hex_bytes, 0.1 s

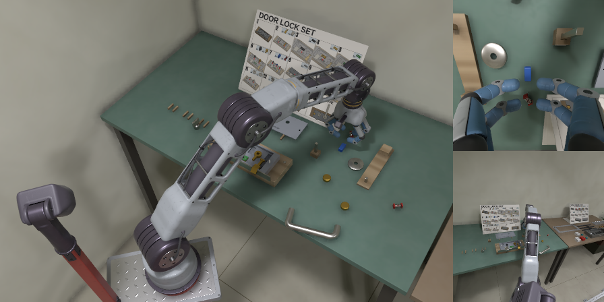R 282 1093 931, -1 100 0, -81 -1 58, 24, tips 18 -20 131, 18 20 131, -18 20 130, -18 -20 131. Base. Camera 1143, -8 77 63, 100 10 0

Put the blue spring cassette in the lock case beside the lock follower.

800800800800800800CFB800800800800800800800800800800800800800800800
